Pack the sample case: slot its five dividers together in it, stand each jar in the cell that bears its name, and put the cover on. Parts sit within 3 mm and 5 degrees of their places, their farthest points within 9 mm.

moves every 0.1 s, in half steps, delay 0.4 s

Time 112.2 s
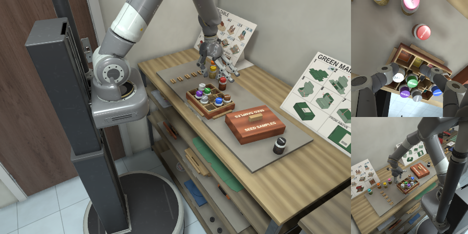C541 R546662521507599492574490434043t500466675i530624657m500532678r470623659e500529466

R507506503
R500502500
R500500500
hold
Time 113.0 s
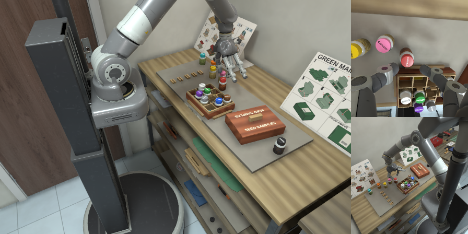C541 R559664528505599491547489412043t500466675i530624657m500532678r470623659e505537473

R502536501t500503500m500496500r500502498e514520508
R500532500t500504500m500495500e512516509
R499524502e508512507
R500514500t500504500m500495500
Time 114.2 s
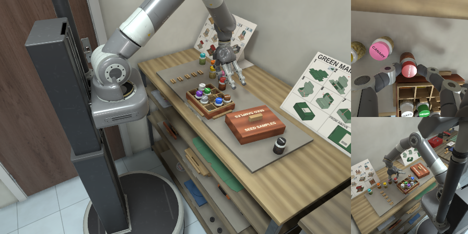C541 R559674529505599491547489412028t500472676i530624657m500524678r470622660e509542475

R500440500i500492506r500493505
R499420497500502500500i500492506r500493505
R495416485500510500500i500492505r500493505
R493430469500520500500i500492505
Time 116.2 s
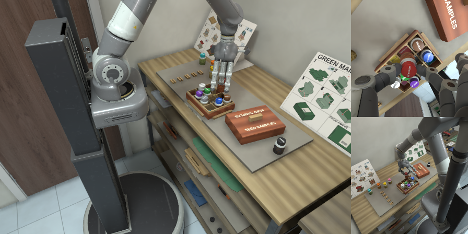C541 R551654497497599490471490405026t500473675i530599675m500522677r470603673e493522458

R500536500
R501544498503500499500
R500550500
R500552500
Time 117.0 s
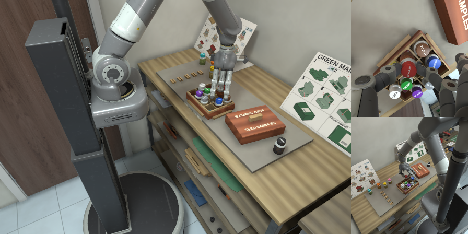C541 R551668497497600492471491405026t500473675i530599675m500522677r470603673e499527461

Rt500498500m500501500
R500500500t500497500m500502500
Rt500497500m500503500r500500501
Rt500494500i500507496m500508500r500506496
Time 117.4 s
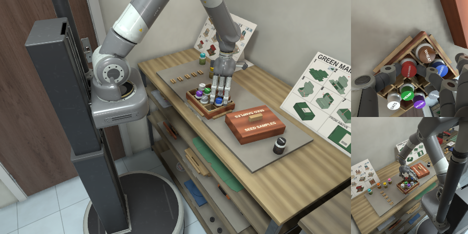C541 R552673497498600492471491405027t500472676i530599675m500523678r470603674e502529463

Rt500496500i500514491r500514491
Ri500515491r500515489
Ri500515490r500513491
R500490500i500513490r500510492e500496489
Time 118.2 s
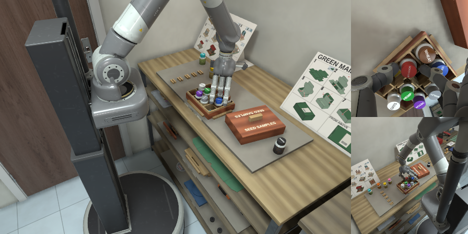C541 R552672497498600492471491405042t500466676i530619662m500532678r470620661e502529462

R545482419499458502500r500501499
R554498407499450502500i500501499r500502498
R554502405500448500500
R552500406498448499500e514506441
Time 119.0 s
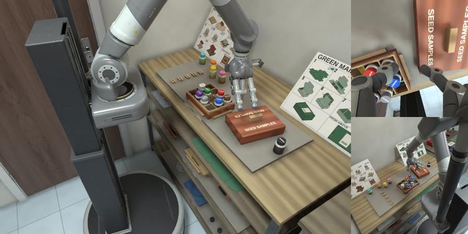C541 R569662467503600491528491405043t500466676i530625657m500532678r470623659e501526443

R552498405499448497500
R554500405498450499500
R554500405498450499500e512528432
R552500406500448500500
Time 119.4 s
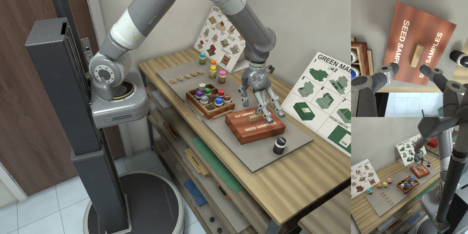C541 R579662448506600493560491420043t500466676i530625657m500532678r470623659e504528430

R550498406501450498500
R543504424499458497500
R528510451498472499500
R515510478498486499500
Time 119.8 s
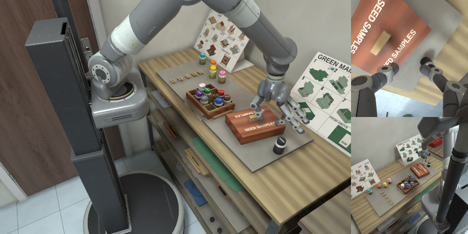C541 R591662427508600495586490450043t500466676i530625657m500532678r470622659e507535415

hold
hold
R497500501
hold
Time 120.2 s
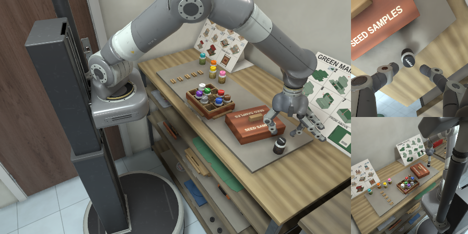C541 R598664415510599497595490471043t500466676i530625657m500532678r470622659e509541408

R500506500
R500516500
R499528502
R497538501502500501500
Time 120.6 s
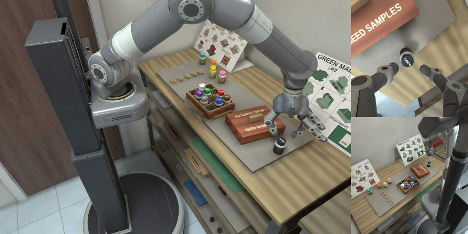C541 R598664415510599496595489471043t500466676i530625657m500532678r470622659e509540408

R498536499t500505500m500495500r500502498
R500530500
R499520502t500505500m500495500
Rt500505500m500495500
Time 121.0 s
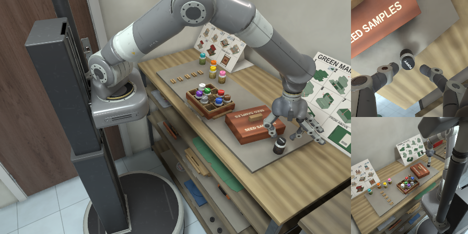C541 R598670415510599497595490471043t500466676i530625657m500532678r470622659e511543407

R500500500t500505500m500495500
Rt500505500m500495500
Rt500501499m500497499
Rt500505498i500496504m500491497r500501499
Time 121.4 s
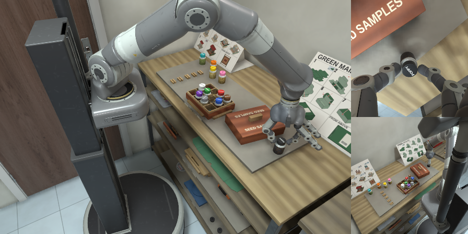C541 R598674415510599497595490471032t500471676i530625657m500526678r470621660e513545407

Rt500509497i500493506m500484494r500497503
R500490500t500511497i500493506m500483494r500493505
R500472500t500512496i500492506r500492506
R500446500i500492506r500492506e477474498
R498416499i500492506r500492505e468462500
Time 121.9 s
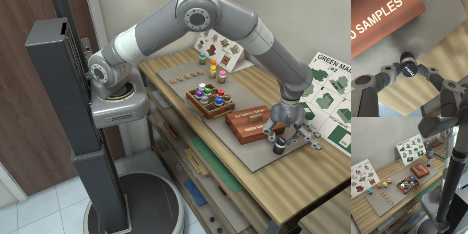C541 R598674415510599497595490471027t500473676i530623658m500524678r470621661e513545407

R487410512500492500500i500492505r500492505e458454507
R469426540500476500500i500492505m500483494e456452513
R454454563500462500500i500492505r500493504e458456514
R442480578500454500500i500492504e463464511
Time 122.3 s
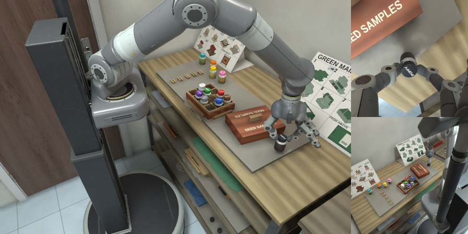C541 R598666415510599497595490471026t500474675i530613666m500523677r470612668e508540407

R435496584499450502500e470470512
R436500587499450502500i500496502r500497502e473474513
R436500587500450500500i500495502r500497501
R436500587502450501500
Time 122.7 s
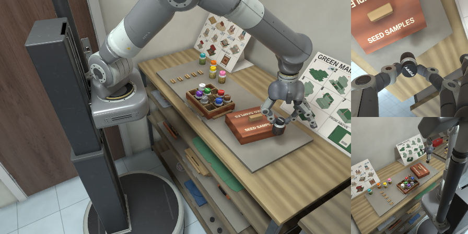C541 R588652428511599500599489497026t500474675i530602673m500523677r470602673e499530410

R436500587501450503500
R436500587499448502500r500497501
R436500587500448500500e490490509
R434500586502450501500
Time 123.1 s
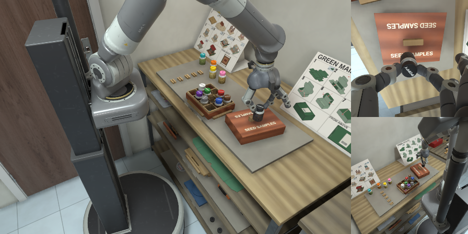C541 R575652445511599503594489531026t500474675i530597675m500523677r470598675e493524413

R437500585501450503500
R436500587501450503500
R436500587502450501500
R437498583500450500500
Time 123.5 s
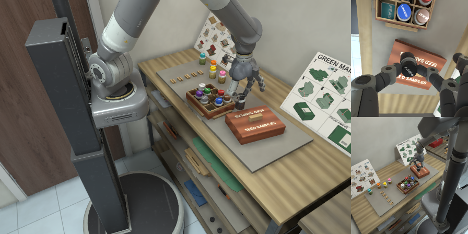C541 R561652464509599506575489566026t500474675i530595676m500523677r470595676e490521417

R450506568499460502500
R471518542501476503500
R486520518502490501500
hold
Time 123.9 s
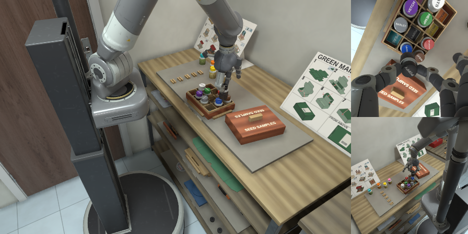C541 R546652483505599509544489589026t500474675i530595676m500523677r470595676e491520422

hold
hold
hold
R502514501
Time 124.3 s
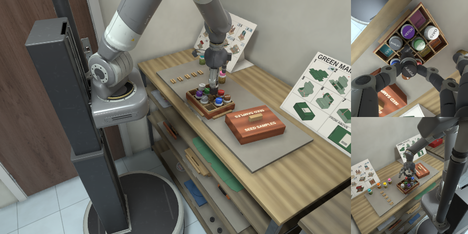C541 R540655491503599510529490595026t500474675i530595676m500523677r470595676e494522424

R500530500499500502500e528520500
R500542500
R502548501
R499550502
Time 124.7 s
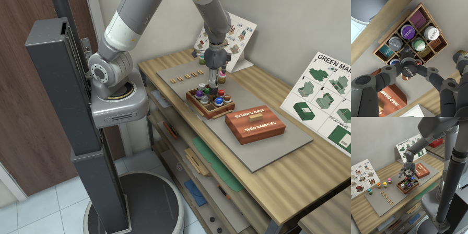C541 R541655491504599510529489595026t500474675i530595676m500523677r470595676e495522424

R498550499
R499540497
R500524500t500509497m500488496
R500510500t500503499m500496499
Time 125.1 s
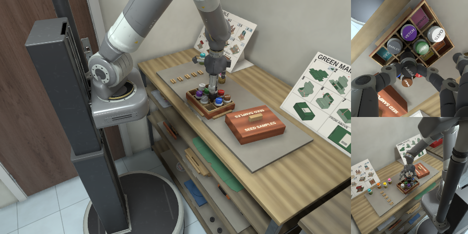C541 R541666492502600510529490595026t500474675i530595676m500523677r470595676e502528426

R500504500t500499500m500501500
Rt500498500m500502500
Rt500496500m500502500
Rt500495500m500503499
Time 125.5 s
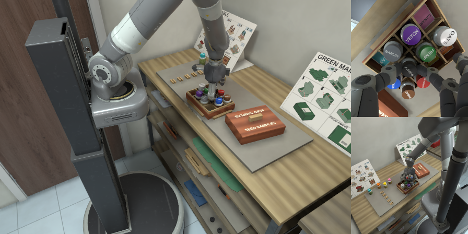C541 R541673492503600510529490595027t500474675i530595676m500524678r470595676e506530428

Rt500492501i500514493m500506500r500514492
Rt500492500i500520489r500517491
Rt500496500i500522486r500517490
R500498500t500499500i500515489r500515490
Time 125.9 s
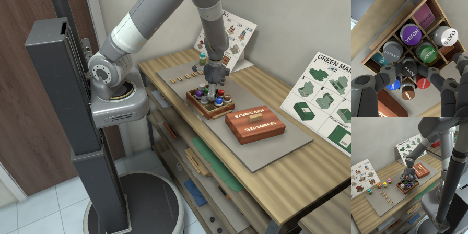C541 R541673492503600510529490595031t500471675i530595676m500526678r470595676e506530428

R500484500t500501500i500511492r500513490
R501468503500498500500
R502454518500494500500i500504497r500505495
R506450539500490500500i500502498
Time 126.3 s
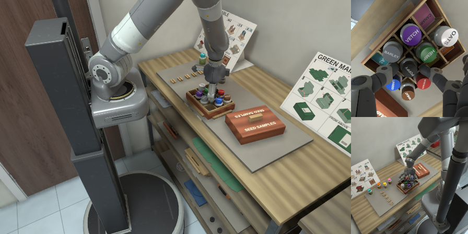C541 R540673492503599510529490595044t500464676i530617663m500532678r470614665e506530428

R510468568500482500500
R514490591500476500500e542532536
R514500600500474500500i500504496r500501500
R514500602500474500500i500505496
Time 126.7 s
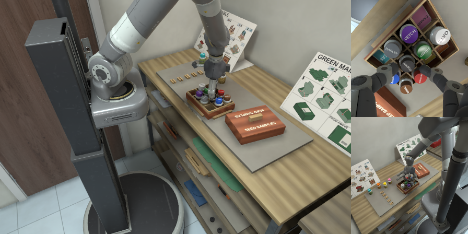C541 R541665494503599510526490596043t500465676i530624657m500532678r470623658e502527427

R512500601500474500500
R514500600502474501500
R515500598503474499500i500501499
R513500598501474498500
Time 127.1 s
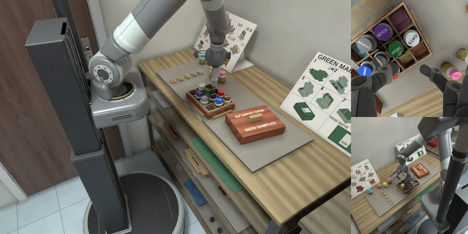C541 R544662514500600510508490599043t500465676i530621660m500532678r470625656e511535438

R513498599501474498500
R514498600503474499500e521550566
R514500600503474499500e518556569
R513500599503474499500
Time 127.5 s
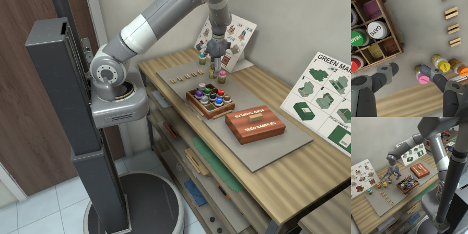C541 R547662537498600510488490599043t500465676i530625657m500532678r470625657e519544452

R513500598501474498500
R512500591501476498500
R509506564503484499500
R506510534503492499500
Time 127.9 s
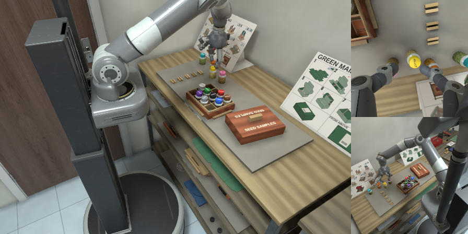C541 R550662559496599510468490594043t500465676i530625657m500532678r470625657e522556469

R504508512501496498500
hold
hold
hold
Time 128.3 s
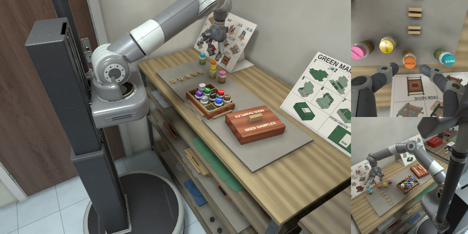C541 R552663576494599509454489588043t500465676i530625657m500532678r470625657e521565482

hold
hold
R501510498
R501522496
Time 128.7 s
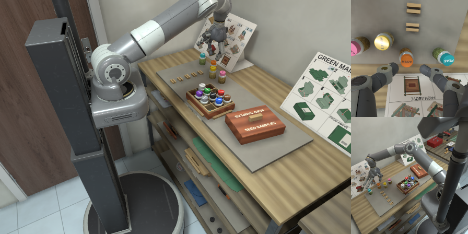C541 R552664577495599509453490588043t500465676i530625657m500532678r470625657e521566483

R501532496
R501536498t500504500m500496500
R498534499
R500526500t500504500m500495500
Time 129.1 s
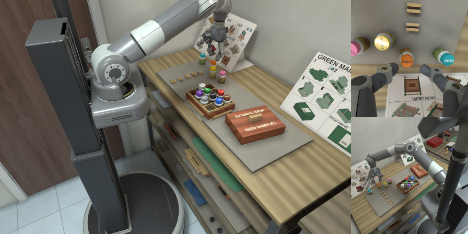C541 R552665577495599509453490588043t500465676i530625657m500532678r470625657e521567483

R500512500t500504500m500496500
R500502500503500499500t500504500m500496500
Rt500504500m500496500
R501498498500500500500t500504500m500496500
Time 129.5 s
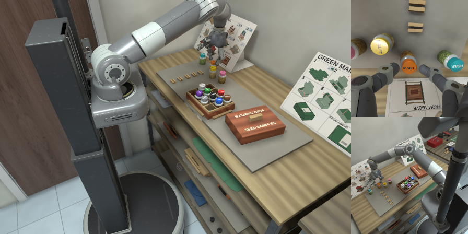C541 R552673576495599509453490588037t500468676i530625657m500529678r470625657e522570484

Rt500499500m500499500
Rt500504499i500498502m500493498r500499501
R500496500t500508497i500494505m500487495r500495504
R500482500t500511497i500493506m500483494r500491508
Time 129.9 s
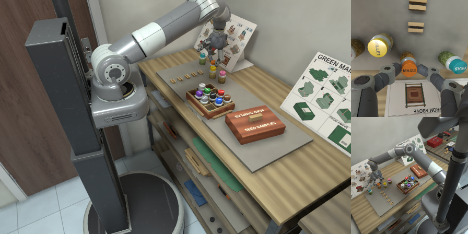C541 R552674576495599510453489588029t500472676i530625657m500525678r470625657e522570483

R500462500i500493506e499486491
R501430498t500512497i500492506r500492506
R499410491500498500500i500492506r500492506
R492416467500488500500i500492506r500492506
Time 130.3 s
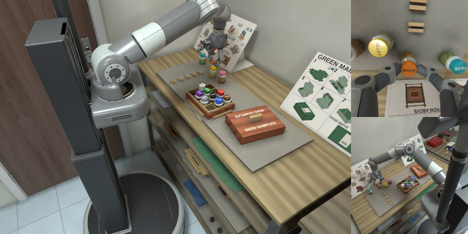C541 R552673576495599509453489588027t500473675i530621660m500523677r470621660e522569483

R484438436500476500500i500492505r500492505
R483466412499466502500i500494504m500484494r500497502
R480490398499460502500e506460414
R477502394497458501500i500497502r500498501e503466409
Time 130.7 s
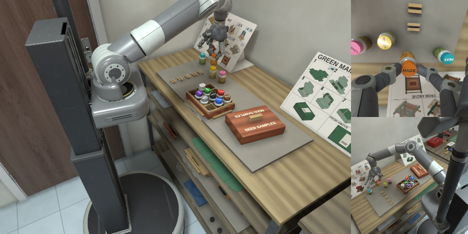C541 R552657575495599510451489587026t500473676i530612667m500523677r470612668e520560478

R478502392497458501500e500470412
R478502392499458502500i500499500
R478502392499458502500r500497501
R477502394497460501500i500499500r500497501
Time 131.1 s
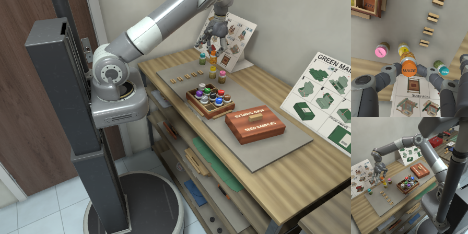C541 R547651552493599508427489568026t500473676i530605672m500523677r470607671e521549459

R478504403497462501500t500511496i500496502r500496502
R484512431499474502500i500495502r500495502
R491520462499486502500
R497516486i500496502r500496502
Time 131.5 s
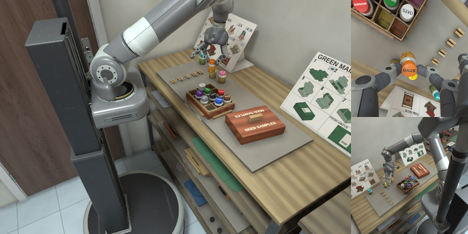C541 R542651528491599505410490542026t500473676i530603672m500523677r470602673e518542440

Ri500496502r500497501
hold
hold
R500516500499500497500
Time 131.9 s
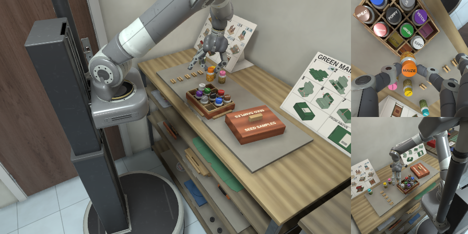C541 R540654518490599504405489529026t500474675i530598675m500523677r470597675e516541433

R500532500e512516503
R499542502501498498500
R500546500
R500550500
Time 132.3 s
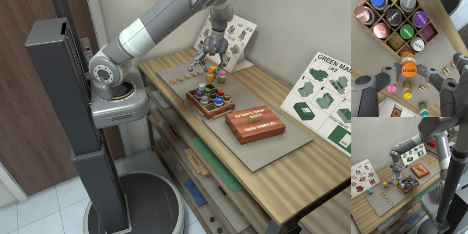C541 R540655518490599503405490529026t500474675i530595676m500523677r470594676e517541434

R498550499
R500540500
R500524500t500508497m500488496
R500512500t500503499m500496499
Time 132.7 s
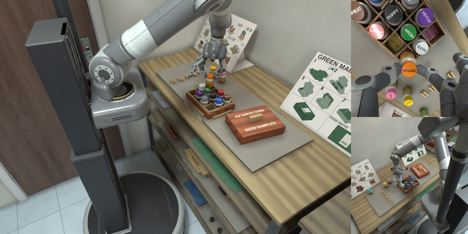C541 R540666518491600503405491528026t500474675i530595676m500523677r470594676e521546435

R500504500t500499500m500501500
Rt500498500m500502500
Rt500497500m500503500
Rt500496500m500504500
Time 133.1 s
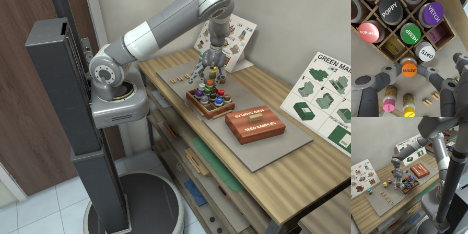C541 R540673519491600503405491529027t500473675i530595676m500523678r470594676e523550437

Rt500494500i500514492m500506500r500514493
Ri500519489r500517491
Rt500497500i500520488r500521488
R500498500i500517488r500517488
R500484500i500511491r500512490
